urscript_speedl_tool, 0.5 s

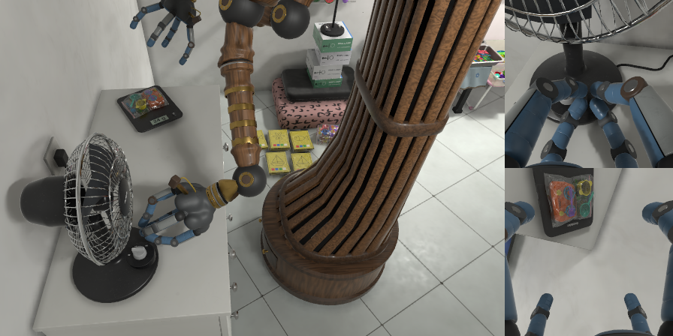R -322 702 1231, -59 70 -41, -81 -50 31, 180, tips 0 -100 179, 99 0 179, 0 99 179, -100 0 179. L -252 809 532, -89 41 -22, -45 -65 61, 13, tips 0 16 178, 16 0 177, 0 -16 177, -16 0 177. Camera 1671, 0 74 67, 100 -1 0

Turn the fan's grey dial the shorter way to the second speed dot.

speedl(in_tool([0.000, 0.000, 0.000, 0.00, 0.00, 0.00]), a=5) # right
rq_move(20) # right
set_thumb([0.000, 0.000, 0.000]) # right
set_index([0.000, 0.000, 0.000]) # right
set_middle([0.000, 0.000, 0.000]) # right
set_ring([0.000, 0.000, 0.000]) # right
speedl(in_tool([0.010, -0.009, 0.036, 0.00, 0.00, 0.00]), a=5) # left
rq_move(233) # left
set_thumb([0.000, 0.005, 0.003]) # left
set_index([0.006, 0.000, 0.005]) # left
set_middle([0.000, -0.007, 0.004]) # left
set_ring([-0.007, 0.000, 0.004]) # left
